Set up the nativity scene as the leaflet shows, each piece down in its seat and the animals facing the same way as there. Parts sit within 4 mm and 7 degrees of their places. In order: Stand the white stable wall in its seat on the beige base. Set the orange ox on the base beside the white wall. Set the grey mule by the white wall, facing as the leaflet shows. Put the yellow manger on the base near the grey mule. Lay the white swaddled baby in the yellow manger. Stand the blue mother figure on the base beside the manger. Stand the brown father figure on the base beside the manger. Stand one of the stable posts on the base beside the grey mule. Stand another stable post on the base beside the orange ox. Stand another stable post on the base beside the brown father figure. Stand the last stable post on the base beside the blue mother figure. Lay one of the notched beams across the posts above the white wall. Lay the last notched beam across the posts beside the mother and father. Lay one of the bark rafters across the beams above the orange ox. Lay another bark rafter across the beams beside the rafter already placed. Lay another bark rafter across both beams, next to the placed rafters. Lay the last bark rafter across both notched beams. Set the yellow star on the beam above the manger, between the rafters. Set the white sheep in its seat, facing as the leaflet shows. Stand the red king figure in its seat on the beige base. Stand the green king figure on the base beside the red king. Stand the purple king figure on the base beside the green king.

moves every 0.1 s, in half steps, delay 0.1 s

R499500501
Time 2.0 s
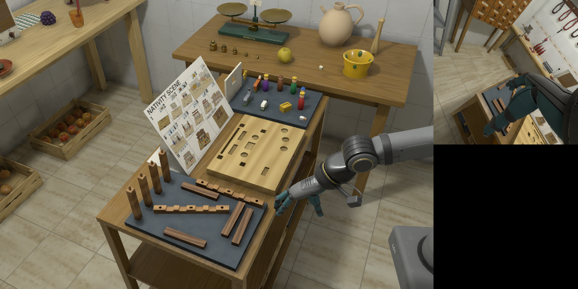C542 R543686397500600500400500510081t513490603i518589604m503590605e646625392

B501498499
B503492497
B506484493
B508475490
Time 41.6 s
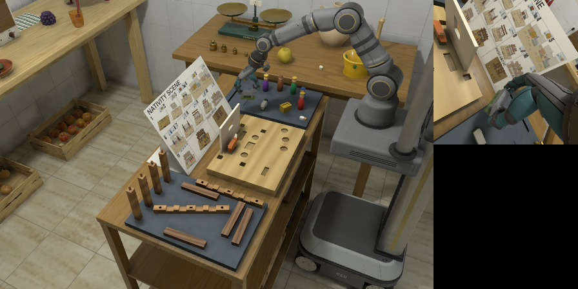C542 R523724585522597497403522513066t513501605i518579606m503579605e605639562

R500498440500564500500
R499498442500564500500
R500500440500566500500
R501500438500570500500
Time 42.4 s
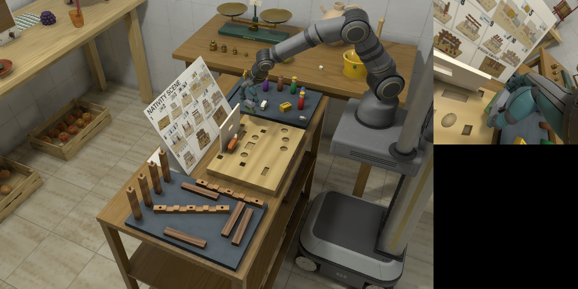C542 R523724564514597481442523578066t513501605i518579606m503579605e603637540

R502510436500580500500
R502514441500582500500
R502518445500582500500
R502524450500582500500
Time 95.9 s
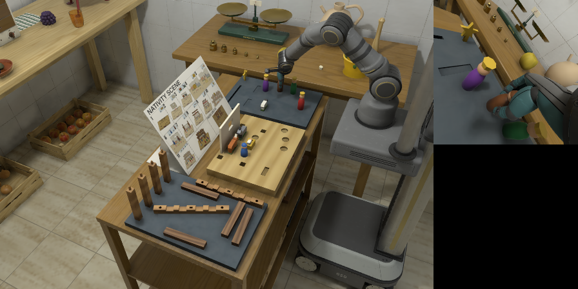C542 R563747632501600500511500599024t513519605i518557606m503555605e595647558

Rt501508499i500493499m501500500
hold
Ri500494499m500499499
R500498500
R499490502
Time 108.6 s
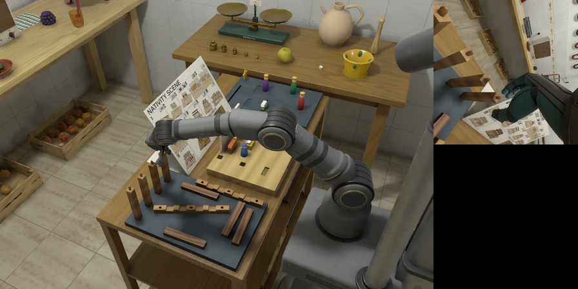C542 R445711486524589538414501551036t512515605i517564605m504564605e531649432

R489510528508484497500
hold
R499504502
hold
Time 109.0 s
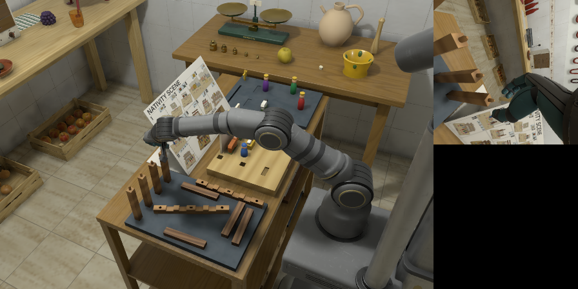C542 R443712491522587545409500542036t512515605i517564605m504564605e530652436

hold
R502508501
R502520501
R500538500
R500548500503500499500
R500552500
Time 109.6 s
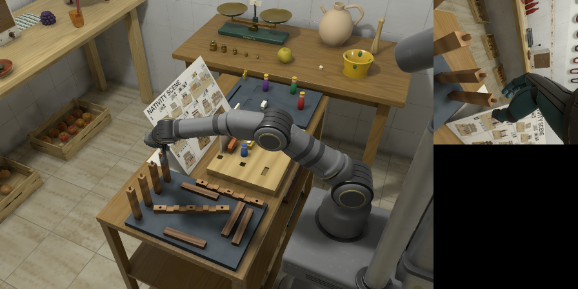C542 R443715491521587545409500542036t512515605i517564605m504564605e529653436

R501544498
R502530501
R502516501
hold
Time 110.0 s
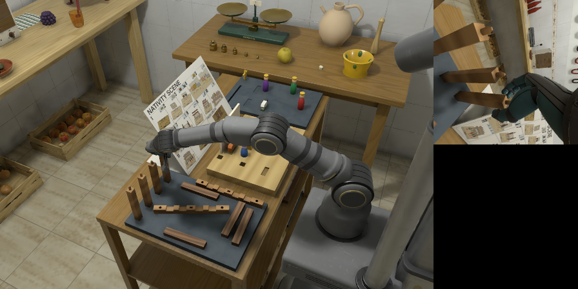C542 R443723491522586546409500542036t512515605i517564605m504564605e527655435

hold
R500500500
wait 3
Rt500503500i500497500m500498500
Rt500505500i500495500m500495500
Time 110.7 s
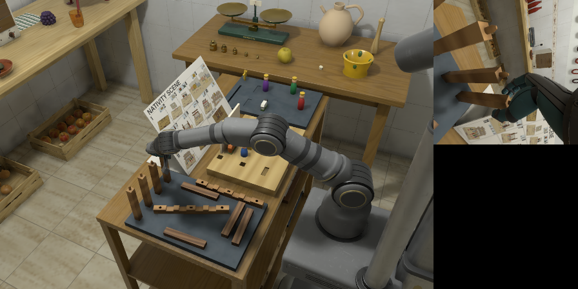C542 R443724491522586546409500542036t512515605i517564605m504564605e527656435

Rt500505500
Rt500505500i500495500m500495500
Rt500504500i500495500m500495500
Rt500504500i500495500m500495500
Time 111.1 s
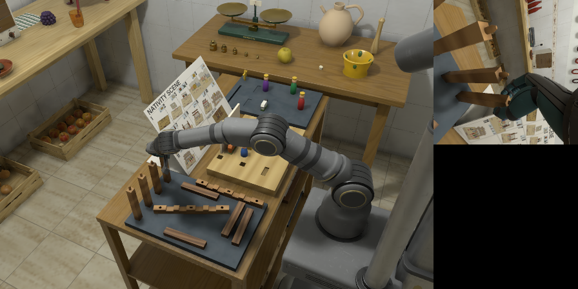C542 R443724491522586546409500542025t513520605i517558605m504558605e527656435

Rt500505500i500495500m500495500
Ri500495500m500495500
Rt500500499i500495500m500495500
Rt500503499i500498499m500500499
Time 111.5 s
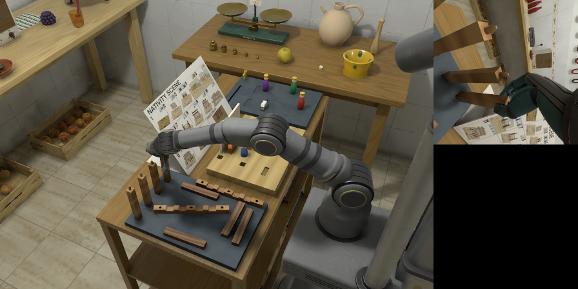C542 R443724491522586546409500542017t513523605i517553606m504553605e527656435

Rm500501499
hold
Rt500504499
R502490501
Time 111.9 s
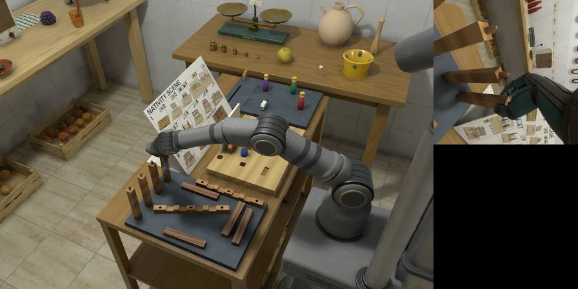C542 R443724491522586546409500542018t513523604i517553605m503554605e527656435

R502480501
R502458501
R501436503
R501404503
